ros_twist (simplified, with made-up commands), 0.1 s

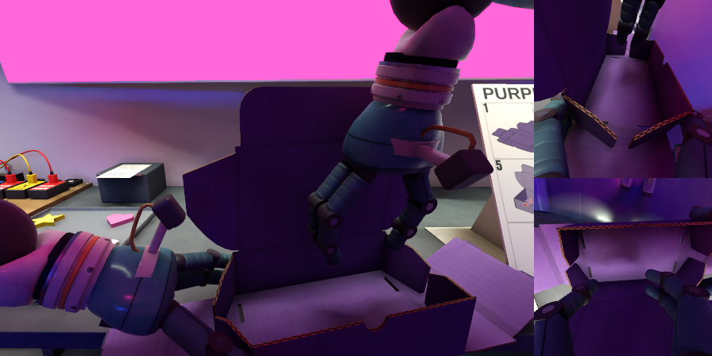R 451 -104 98, 14 9 -99, -25 97 5, 65, tips 0 -43 145, 12 39 147, -12 39 147. L 419 14 36, 21 -86 -46, -96 -27 8, 126, tips 0 80 142, 12 -69 147, -12 -70 146. Base. Head 0 17. Camera 201 0 247, 96 0 -30, 0 -100 0

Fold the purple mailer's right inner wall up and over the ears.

right_twist: {linear: {x: 0.008, y: -0.149, z: 0.048}, angular: {x: 0.39, y: 0.31, z: -0.23}}
right_gripper: {position: 0.049}
right_thumb: {thumb_x: 0.000, thumb_y: 0.030, thumb_z: 0.000}
right_index: {index_x: 0.000, index_y: -0.034, index_z: 0.000}
right_middle: {middle_x: 0.000, middle_y: -0.032, middle_z: 0.000}
left_twist: {linear: {x: 0.036, y: 0.032, z: 0.001}, angular: {x: -0.01, y: -0.01, z: -0.26}}
left_gripper: {position: 0.118}
left_thumb: {thumb_x: 0.000, thumb_y: 0.000, thumb_z: 0.000}
left_index: {index_x: 0.000, index_y: 0.000, index_z: 0.000}
left_middle: {middle_x: 0.000, middle_y: 0.000, middle_z: 0.000}
cmd_vel: {linear: {x: 0.000, y: 0.000}, angular: {z: 0.00}}
head: {pan: 0.00, tilt: 0.00}
